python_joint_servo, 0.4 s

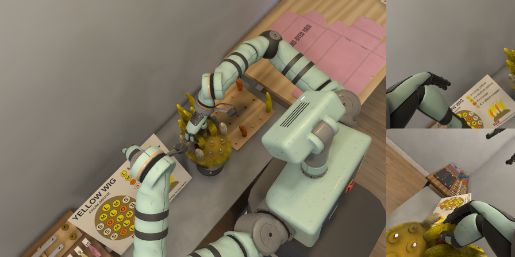R joints 105 38 -55 104 121 -83 39, 408 88 366, -5 2 -100, 22 98 1, 11, tips 13 29 104, 20 53 105, 5 53 106. L joints 132 92 -66 108 147 -125 92, 420 276 540, 0 0 -100, -100 0 0, 81, tips 13 10 103, 18 -89 104, 3 -90 105. Torso joints 189. Base. Camera 93 340 1302, 34 -26 -91, -78 -61 -12
right.servo_j([1.828, 0.661, -0.966, 1.810, 2.108, -1.443, 0.686])
right.gripper.move(0.011)
right.move_thumb(0.013, 0.029, 0.104)
right.move_index(0.020, 0.053, 0.105)
right.move_middle(0.005, 0.053, 0.106)
left.servo_j([2.299, 1.606, -1.146, 1.889, 2.558, -2.175, 1.612])
left.gripper.move(0.081)
left.move_thumb(0.013, 0.010, 0.103)
left.move_index(0.018, -0.089, 0.104)
left.move_middle(0.003, -0.090, 0.105)
torso.move(0.189)
base.move(0.000, 0.000, 0.000)

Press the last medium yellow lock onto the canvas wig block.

right.servo_j([1.828, 0.662, -0.966, 1.812, 2.110, -1.443, 0.687])
right.gripper.move(0.018)
right.move_thumb(0.014, 0.026, 0.103)
right.move_index(0.021, 0.057, 0.104)
right.move_middle(0.006, 0.057, 0.105)
left.servo_j([2.297, 1.607, -1.146, 1.891, 2.558, -2.174, 1.611])
